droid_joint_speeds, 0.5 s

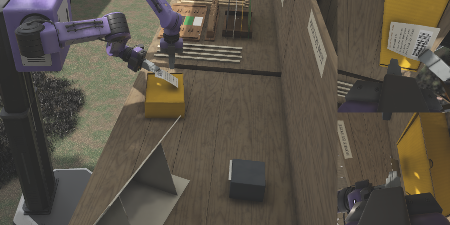R joints 92 -20 52 85 -78 -140 -81, 480 39 153, 83 -48 -28, -31 3 -95, 0. L joints 118 8 38 82 -32 -61 -29, 552 78 151, 2 0 -100, -100 5 -2, 0. Torso joints 812. Base. Camera 470 -1543 1011, 3 82 -56, 100 -4 0

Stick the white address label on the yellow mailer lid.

[-0.31, -0.02, -0.06, -0.20, -0.19, -0.03, 0.02, 1.00, -0.10, -0.26, 0.02, -0.03, -0.04, 0.14, 0.18, 1.00, 0.002, 0.000, 0.000, 0.000]
